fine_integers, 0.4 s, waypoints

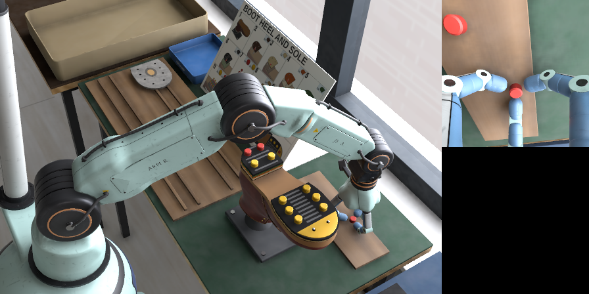R 586 -166 807, 0 0 -100, 75 -66 0, 25, tips 0 -20 132, 18 10 132, -18 11 132. Base. Camera -129 -738 1947, 35 60 -72, 86 -50 1
58610,-16649,80665,28581,12951,39,2510,0,-2029,13196,1779,991,13194,-1808,1068,13194,0,0,0

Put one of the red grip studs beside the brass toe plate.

58631,-16679,80445,28578,12947,42,1556,0,-1467,13262,1271,731,13264,-1308,803,13263,-15,2,0
